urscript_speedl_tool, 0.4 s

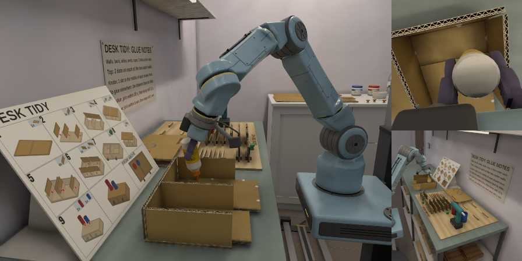R -24 235 646, -37 91 17, 15 -12 98, 37. Base. Camera 1205, -1 26 96, 100 3 0

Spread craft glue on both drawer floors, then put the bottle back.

speedl(in_tool([0.008, -0.007, -0.011, 0.03, 0.01, 0.02]), a=5)
rq_move(138)
set_base([0.000, 0.000, 0.000])
